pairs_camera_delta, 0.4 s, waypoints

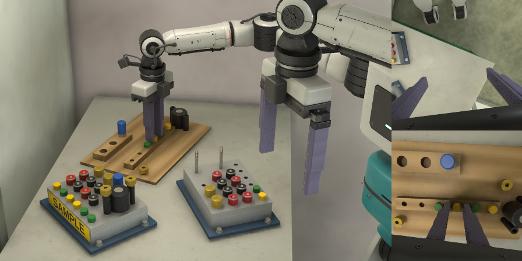R -113 9 1772, -1 88 47, 53 -40 75, 28. L 150 56 1062, -1 88 47, 40 44 -80, 128. Base. Camera 894, 1 -88 -47

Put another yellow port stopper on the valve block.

R: position x=+0 y=+5 z=+3 rotation rx=+0.1 ry=-0.1 rz=+0.2 | base forward=+0 left=+0 turn_left=+0.0
